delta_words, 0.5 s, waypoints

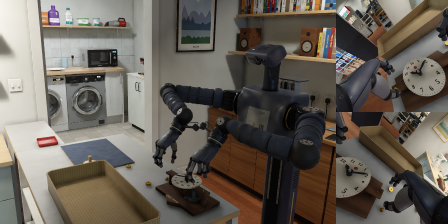R 0 554 1257, -2 100 -1, -81 -2 -58, 52, tips 15 13 124, 24 80 125, 6 80 126, -10 40 66, -21 39 60. L 123 537 1086, -2 100 -2, 81 3 58, 53, tips 15 -13 125, 24 -80 126, 6 -80 126, -10 -40 66, -21 -39 60. Base. Camera 666, 0 25 97, 100 -1 0

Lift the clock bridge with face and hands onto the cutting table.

R right 21 down 1 near 20 ccw 1 close 1t500500500i500500500m500500500r500500499l500500500 L right 20 down 16 near 16 tipaway 0 close 1t500500500i500501500m500500500r500500500l500500499
